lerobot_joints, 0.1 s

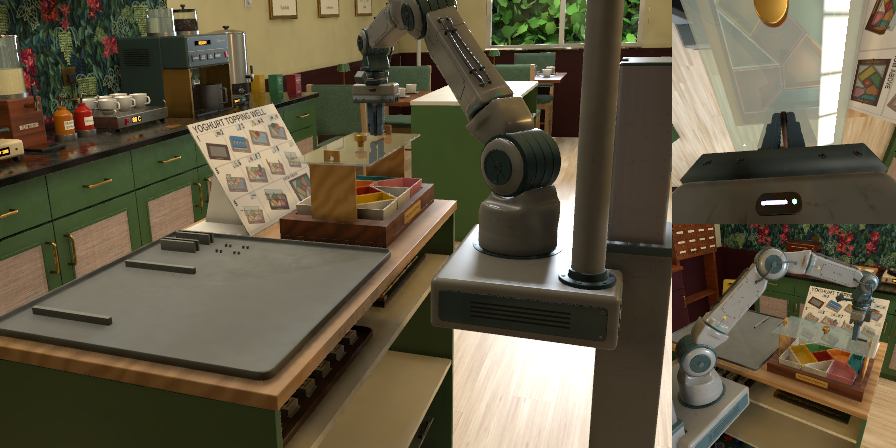R joints 33 39 -20 70 12 73 -143, 493 -424 208, 0 0 -100, 100 2 0, 9. Torso joints 536. Base. Camera -136 1302 493, 38 -88 -28, -92 -39 -4
{"j1.pos": 32.9, "j2.pos": 38.8, "j3.pos": -19.7, "j4.pos": 70.5, "j5.pos": 12.4, "j6.pos": 72.8, "j7.pos": -143.1, "grip.pos": 8, "t1.pos": 536.0, "forward.pos": 0.0, "left.pos": 0.0, "turn_left.pos": 0.0}

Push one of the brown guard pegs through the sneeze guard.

{"j1.pos": 33.3, "j2.pos": 39.3, "j3.pos": -19.6, "j4.pos": 70.0, "j5.pos": 12.5, "j6.pos": 72.8, "j7.pos": -143.3, "grip.pos": 0, "t1.pos": 536.0, "forward.pos": 0.0, "left.pos": 0.0, "turn_left.pos": 0.0}
